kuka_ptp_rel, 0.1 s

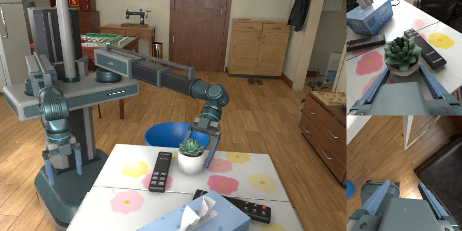R joints 11 43 77 0 -90 -11, 561 -271 687, 0 0 -100, 0 -100 0, 80. L joints 3 167 149 45 -78 -78, 826 48 760, 25 -68 -69, -94 -35 0, 80. Torso joints 437. Camera 1338 -493 1239, -69 60 -40, 65 76 3

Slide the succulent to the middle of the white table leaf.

L: PTP_REL {A1 1.32, A2 -2.5, A3 -2.4, A4 1.41, A5 -0.62, A6 -1.30}
